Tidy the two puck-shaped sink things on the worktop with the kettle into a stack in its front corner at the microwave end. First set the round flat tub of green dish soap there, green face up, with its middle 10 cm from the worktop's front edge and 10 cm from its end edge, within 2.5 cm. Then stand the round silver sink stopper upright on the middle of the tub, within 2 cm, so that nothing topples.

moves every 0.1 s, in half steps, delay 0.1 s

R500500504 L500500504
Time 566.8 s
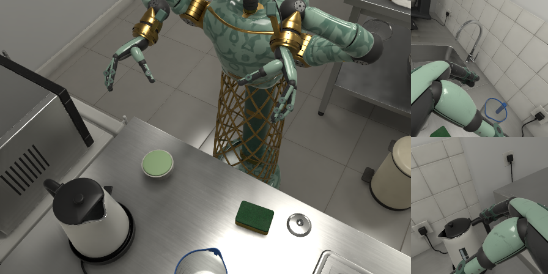C556 R451661399516547413402497480081t513490603i518589604m503590605e446644493 L522641367423538449439482577081t513510603i518411604m503411605e588650410

Lt500501500i500498500
Lt500507497i500492496m500495498
Lt500513493i500486493m500489494
Lt499517489i500482487m500482488
Lt499514489i500485489m500487490
Lt499509492i500491492m500491493
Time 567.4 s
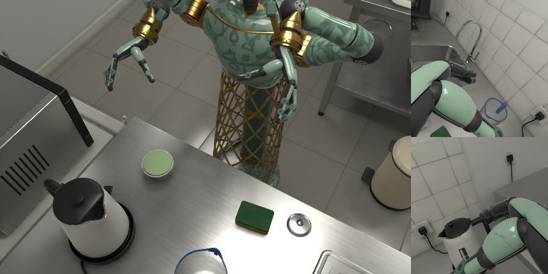C556 R451661399516547413402497480081t513490603i518589604m503590605e446644493 L522641367423538449439482577081t513522597i518399599m503401600e588650410

Li500495495m500494495
Lt501502498
hold
L492510507499502498500t501501499
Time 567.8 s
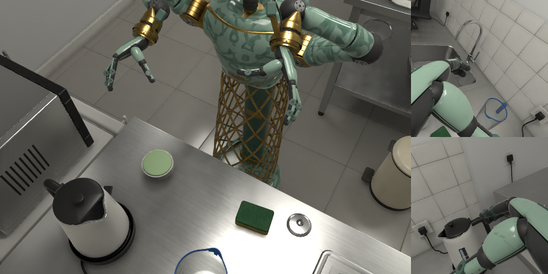C556 R451661399516547413402497480081t513490603i518589604m503590605e446644493 L522641367423538449439482577081t512531590i518390590m503390591e588650410

L481524511500504496500
L468544516500508493500
L455560522499512491500
L449572525500516488500
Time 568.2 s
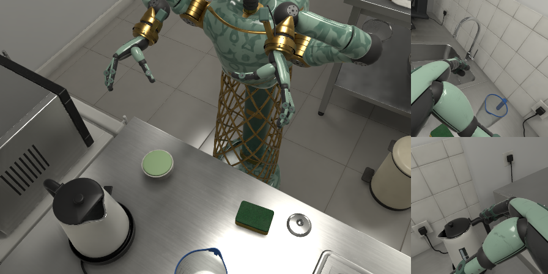C556 R451661399516547413402497480081t513490603i518589604m503590605e446644493 L518647369423541451441484579081t513531589i518390590m503389591e587650409

L449580527501518486500
L449584527501520486500
L449584527500522484500
L451584528501522481500
